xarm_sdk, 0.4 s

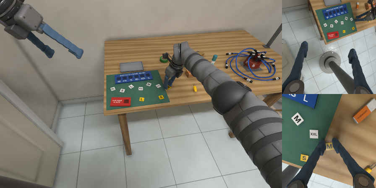R 723 -38 16, 10 13 -99, 77 -64 0, 20. L 471 349 351, 35 -26 -90, -17 -96 21, 124. Camera 97 14 624, 65 12 -75, 18 -98 0
right.set_servo_cartesian([722.5, -37.9, 15.8, -179.8, -9.5, 50.3])
right.set_gripper_position(137)
left.set_servo_cartesian([470.8, 349.1, 351.1, 166.7, -22.3, -4.8])
left.set_gripper_position(850)

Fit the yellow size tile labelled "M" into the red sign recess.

right.set_servo_cartesian([687.9, 3.6, 52.3, -180.8, -12.4, 42.5])
right.set_gripper_position(83)
left.set_servo_cartesian([471.5, 349.2, 350.8, 166.7, -22.3, -4.8])
